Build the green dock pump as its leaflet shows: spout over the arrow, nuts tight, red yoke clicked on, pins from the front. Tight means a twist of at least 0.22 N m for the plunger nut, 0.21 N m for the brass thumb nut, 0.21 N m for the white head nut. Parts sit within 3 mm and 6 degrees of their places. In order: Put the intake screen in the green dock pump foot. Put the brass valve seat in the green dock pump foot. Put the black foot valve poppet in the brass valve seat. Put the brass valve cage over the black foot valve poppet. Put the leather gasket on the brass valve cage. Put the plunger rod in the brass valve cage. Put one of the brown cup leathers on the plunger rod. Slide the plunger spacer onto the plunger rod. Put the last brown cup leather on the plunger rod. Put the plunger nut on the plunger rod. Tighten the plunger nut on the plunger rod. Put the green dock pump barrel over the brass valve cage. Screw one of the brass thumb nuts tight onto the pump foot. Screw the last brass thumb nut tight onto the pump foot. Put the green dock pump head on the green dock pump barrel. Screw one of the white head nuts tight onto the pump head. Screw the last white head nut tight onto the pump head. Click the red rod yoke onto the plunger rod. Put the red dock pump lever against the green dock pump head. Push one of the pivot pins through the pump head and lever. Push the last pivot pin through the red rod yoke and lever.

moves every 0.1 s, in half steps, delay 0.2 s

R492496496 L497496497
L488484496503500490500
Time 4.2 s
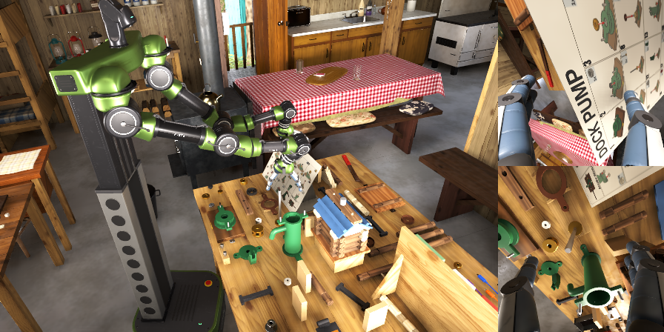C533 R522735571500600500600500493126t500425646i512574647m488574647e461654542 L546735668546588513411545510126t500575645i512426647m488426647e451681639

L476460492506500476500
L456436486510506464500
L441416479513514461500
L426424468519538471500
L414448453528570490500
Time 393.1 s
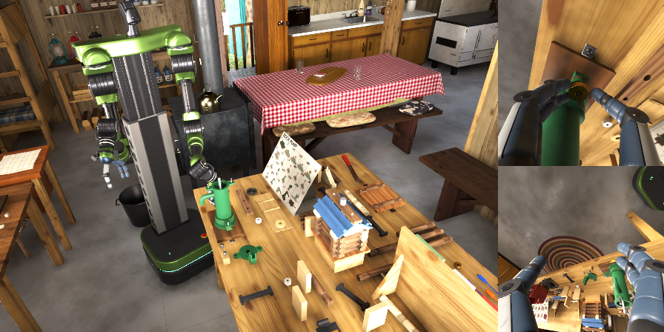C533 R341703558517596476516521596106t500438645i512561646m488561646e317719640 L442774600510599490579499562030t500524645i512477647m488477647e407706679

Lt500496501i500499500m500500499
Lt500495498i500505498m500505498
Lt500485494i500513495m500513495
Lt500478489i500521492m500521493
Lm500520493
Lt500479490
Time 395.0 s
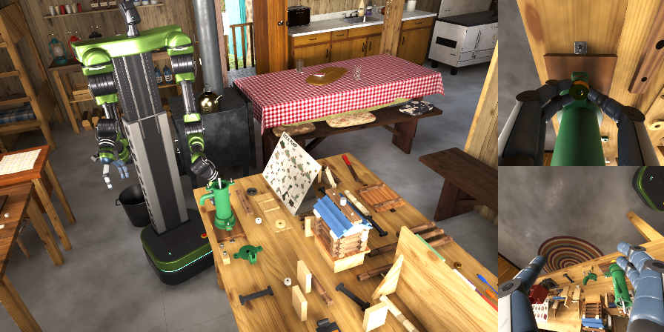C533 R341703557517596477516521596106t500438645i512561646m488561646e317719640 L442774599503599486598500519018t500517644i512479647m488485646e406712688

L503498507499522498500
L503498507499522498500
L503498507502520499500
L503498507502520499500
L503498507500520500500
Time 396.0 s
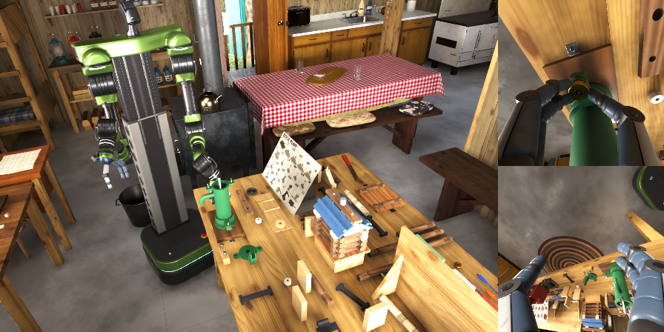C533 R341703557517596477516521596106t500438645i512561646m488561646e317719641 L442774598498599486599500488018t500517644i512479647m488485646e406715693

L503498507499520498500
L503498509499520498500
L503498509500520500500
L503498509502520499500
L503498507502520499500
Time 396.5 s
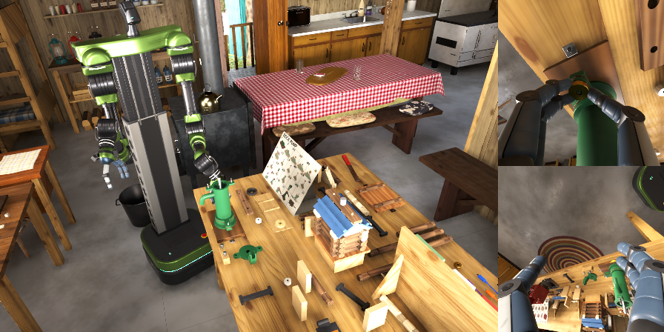C533 R341703557517596477516521596106t500438645i512561646m488561646e317719641 L442774598497599486597500477018t500517644i512479647m488485646e407715695

L503498507500520500500
L503498507500522500500
L503498509500522500500
L503498509500522500500
L503498509500522500500
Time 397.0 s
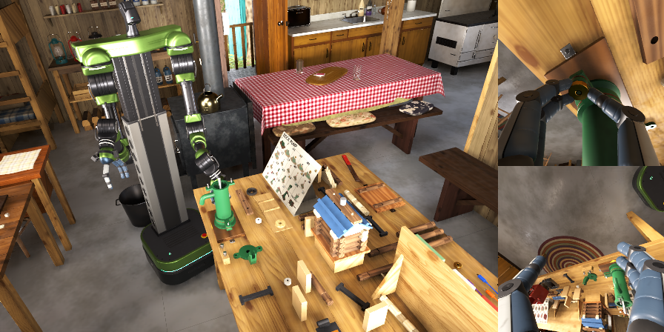C533 R341703557517596477516521596106t500438645i512561646m488561646e317719641 L442774598495599487594500466018t500517644i512479647m488484646e407716696

L503498509499520498500
hold
L504498511501510497500
L506498511502506499500t500483493i500522491m500510496
hold
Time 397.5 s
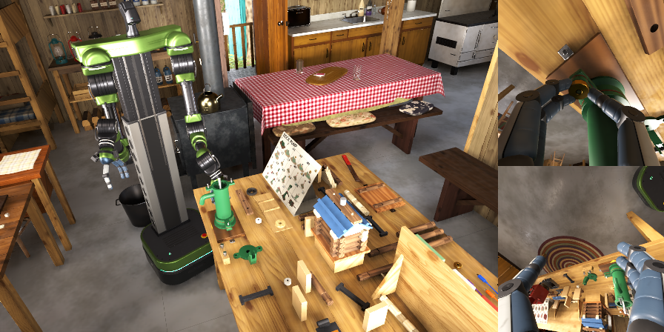C533 R341703557517596477516521596106t500438645i512561646m488561646e317719641 L442774598494599487589500455018t500517644i512479647m488486645e407716697

hold
Lt500484494m500508497
L501498504500500500500
hold
hold
L502498506
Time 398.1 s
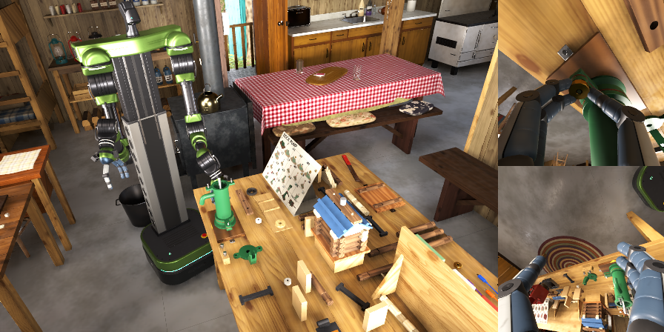C533 R341703557517596477516521596106t500438645i512561646m488561646e317719641 L442774598494599488588500453017t500517644i512479647m488487646e407716697

L501498502
hold
hold
L501498504
L501498502
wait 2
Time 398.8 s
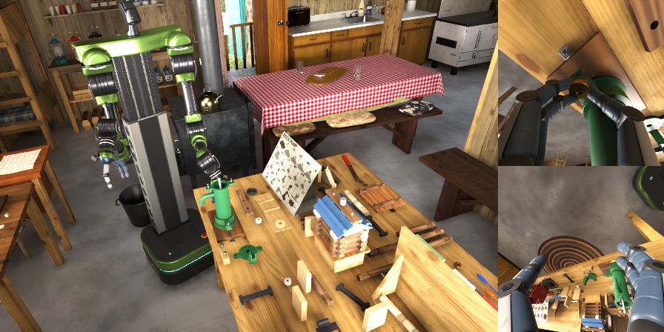C533 R341703558517596477516521596106t500438645i512561646m488561646e317719641 L442774598494599488588500453017t500517644i512479647m488488645e407716696

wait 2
L503498507500498500500t500491497i500513496m500503499
L507498512500496500500t500499500i500501500m500501500
L507498512500490500500t500501500i500499500m500499500
L507498512500482500500t500503500i500498500m500498500
L505500513500456500500t500503499i500497499m500497499
L502500512502428499500t500506500i500495499m500490499
L500500511502404499500t500507501m500489500
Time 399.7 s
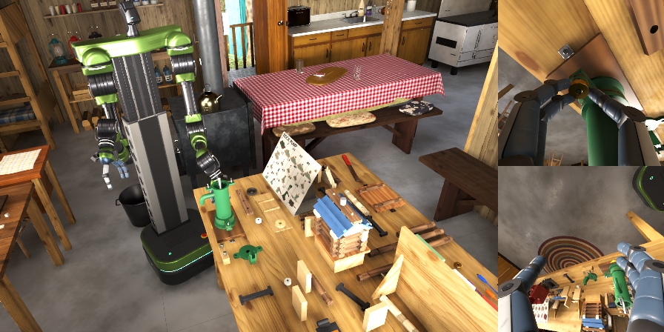C533 R341703557517596477516521596106t500438645i512561646m488561646e317719640 L442774598495599487592500461023t500520644i512476647m488484646e407716696

L498498507501392497500t500505501i500499500m500489500
L499496503499388498500m500494500
L498496501501390497500m500499500
L498496501501402497500
L499496503501418497500
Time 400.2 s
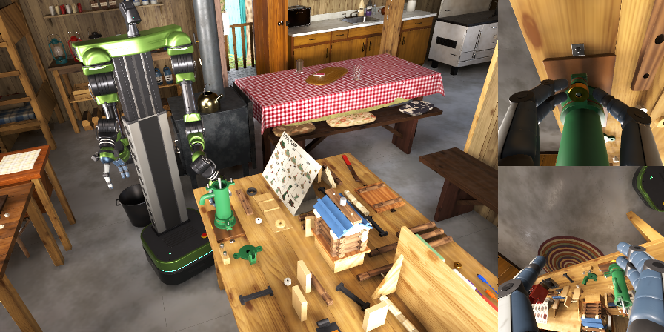C533 R341703558517596476516521596106t500438645i512561646m488561646e317719641 L442774599503599486598500521037t500526645i512473646m488472646e406713689

L500496504502446499500
L500498504500470500500
hold
hold
L501498502
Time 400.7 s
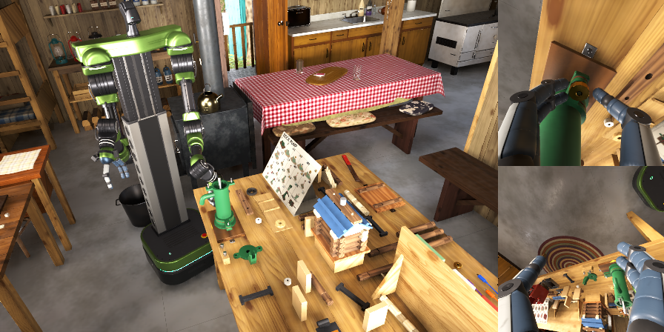C533 R341703558517596476516521596106t500438645i512561646m488561646e317719640 L442774599509599489580499561036t500526645i512474646m488473646e407707679

hold
Lt500497500i500504500m500503500
Lt500491500i500510500m500511500
Lt500494499i500505499m500504500
Lt500499500i500502500
Lt500497501i500499500m500504501
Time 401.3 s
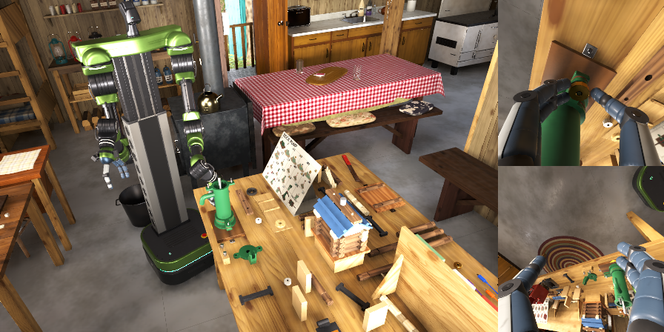C533 R341703558517596477516521596106t500438645i512561646m488561646e317719640 L442774599509599489579500561026t500521645i512478647m488479646e407706679

Lt500497501m500504500
Lm500504500
Lt500494497i500507498m500505498
Lt500484493i500515495m500512495
Lt500478489i500520493m500518493
Lt500482492i500516495m500515495
Lt500487494i500513496m500511496
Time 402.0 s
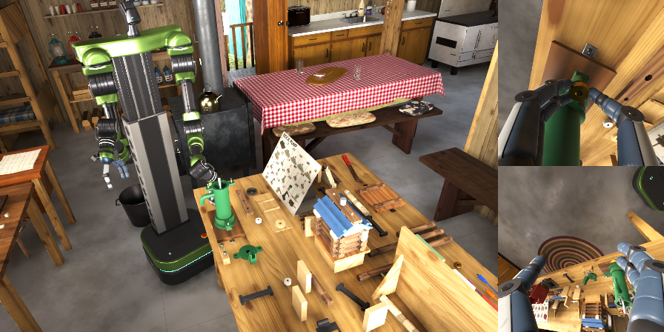C533 R341703558517596477516521596106t500438645i512561646m488561646e317719640 L442774599509599489579500561019t500517644i512479646m488482646e407706679

Lt500487495
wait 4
L500496504
hold
hold
hold
L500496504500516500500
L501496504500532500500
L501496504500546500500t500485494m500512496
L501496504500552500500t500483493i500515495m500514495
L501496504500554500500t500481492i500517494m500515494
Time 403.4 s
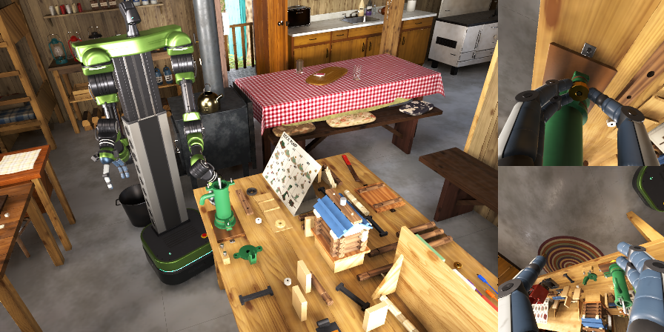C533 R341703557517596477516521596106t500438645i512561646m488561646e317719640 L442774599508599489584500554019t500517644i512480646m488483646e407707680

L500496504500552500500t500481491m500516494
L500496504500544500500m500515494
L498496507500536500500t500481492
L499496509500528500500t500482492m500511495
L498496511499522498500
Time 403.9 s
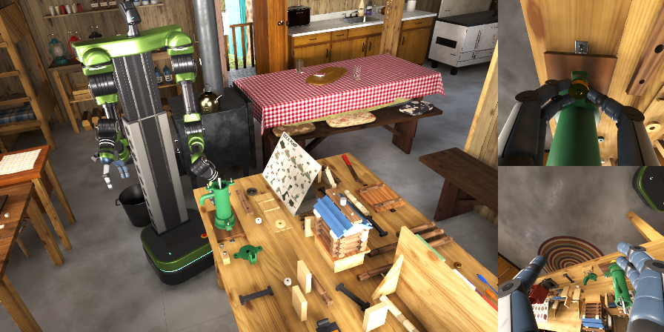C533 R341703557517596477516521596106t500438645i512561646m488561646e317719640 L443774598503599487597500525018t500517644i512479646m488486646e407711686

L498496511500520500500t500483493m500509496
L498496511500522500500
L500496513500530500500t500484494m500508497
L500496513500538500500t500485494m500507497
L500496513502538499500i500518494m500506497
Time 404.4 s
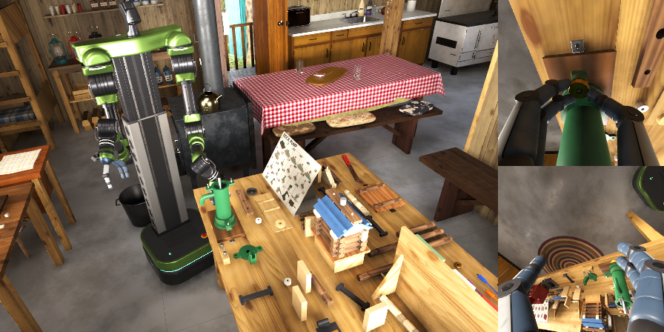C533 R341703557517596477516521596106t500438645i512561646m488561646e317719641 L443774598502599486599500511016t500516644i512479647m488487645e406713689

L501498515502532499500t500487495i500518494m500505497
L501498515502526499500i500515495m500506496
L499498515500524500500i500514495m500505497
L500496506500496500500t500488495
L500496506
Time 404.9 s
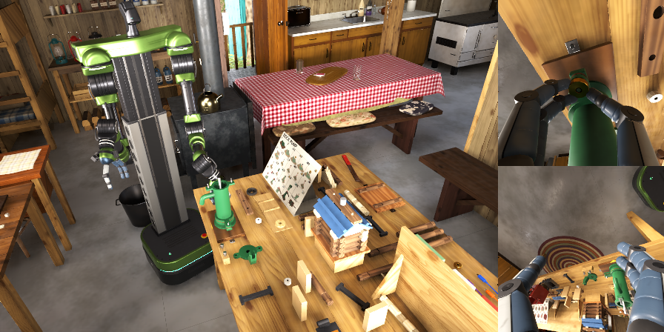C533 R341703557517596477516521596106t500438645i512561646m488561646e317719641 L443774597499599486599499489016t500516644i512477647m488489645e406714693

hold
L500496506500496500500
hold
L500498504t500487495i500516495m500506497
hold
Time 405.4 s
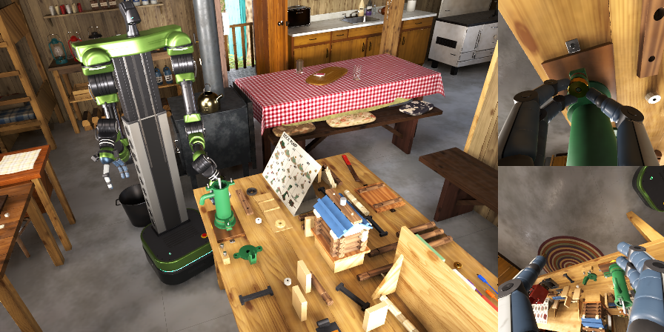C533 R341703558517596477516521596106t500438645i512561646m488561646e317719641 L443774597500599486600499494016t500515644i512477647m488488645e406714691

hold
hold
L501498504500500500500
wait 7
Lt500489496i500514496
Lt500496499i500506499m500502499
Lt500501500i500499500m500499500
Lt500502500i500498500m500498500
Lt500503500i500497500m500497500
Lt500504500i500497500m500496500
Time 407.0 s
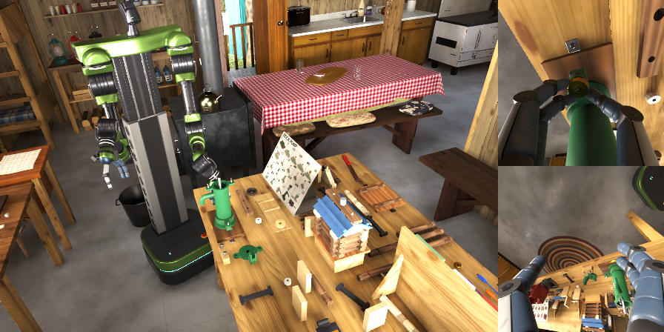C533 R341703558517596477516521596106t500438645i512561646m488561646e317719640 L443774597500599486600499495018t500516644i512475647m488487645e407713691

Lt500508501i500494500m500487501
Lt500508501i500496500m500485501
Lt500507501i500500499m500486500
Li500503499m500495500
hold
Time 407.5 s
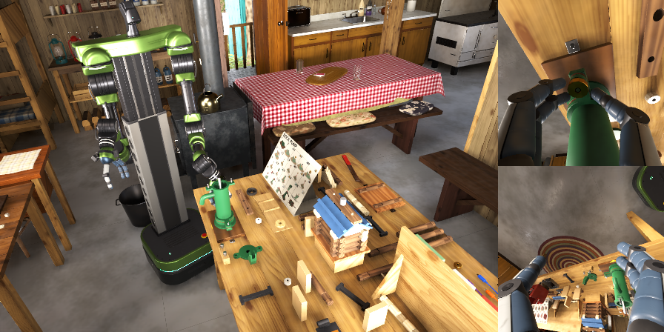C533 R341703558517596476516521596106t500438645i512561646m488561646e317719640 L443774598500599486600499494036t500525645i512469647m488475646e407714691

Li500502500m500502500
hold
Lt500501500
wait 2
R525506516504496500500t500508500i500492500m500492500 L499468509
R556514530509492501500t500513500i500487500m500487500 L499436515
R594526551515486501500t500513500i500487500m500487500 L509406529
R618532565518482502500t500513500i500487500m500487500 L524394542503500501500
